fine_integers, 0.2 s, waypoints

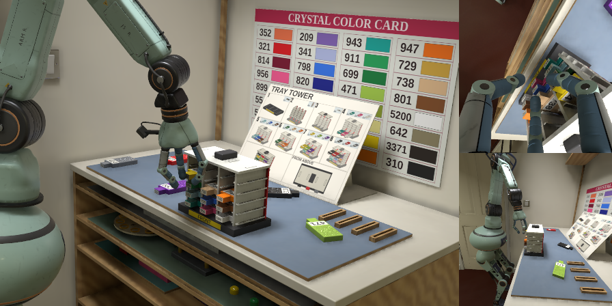R 288 -219 117, 19 0 -98, 98 1 19, 37, tips 0 -26 147, 23 13 146, -23 13 146. Base. Camera -471 -1240 527, 64 73 -26, 76 -65 5
28819,-21901,11666,21067,21331,2028,3665,0,-2601,14670,2317,1312,14613,-2285,1310,14616,0,0,0

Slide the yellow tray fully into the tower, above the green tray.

29607,-21868,11673,21114,21379,1884,3580,0,-2561,14577,2316,1326,14609,-2291,1325,14611,-13,14,-2
